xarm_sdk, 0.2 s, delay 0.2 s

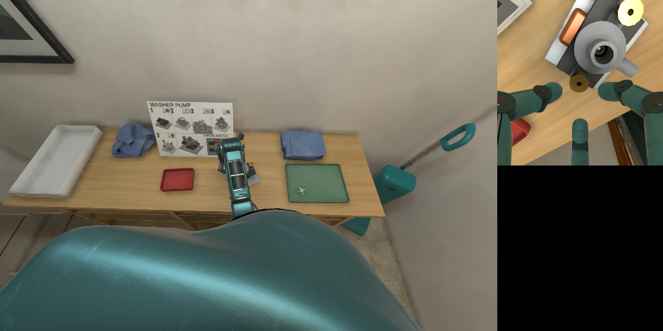R 442 280 152, 0 -1 -100, -68 -74 0, 44, tips 0 -30 152, 26 15 152, -26 15 152. Base. Camera 91 28 885, 46 21 -87, 41 -91 0
arm.set_servo_cartesian([442.3, 280.1, 151.5, 179.8, -0.4, -42.5])
arm.set_gripper_position(252)
arm.move_thumb(0.0, -30.2, 152.4)
arm.move_index(26.2, 15.1, 152.2)
arm.move_middle(-26.2, 15.1, 152.3)
base.move(0.0, 0.0, 0.0)

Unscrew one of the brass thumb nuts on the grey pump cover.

arm.set_servo_cartesian([442.8, 279.9, 133.5, 180.1, 0.1, -42.5])
arm.set_gripper_position(158)
arm.move_thumb(0.0, -19.9, 152.4)
arm.move_index(17.6, 10.1, 152.2)
arm.move_middle(-17.6, 10.0, 152.3)
base.move(-0.1, 0.0, 0.0)
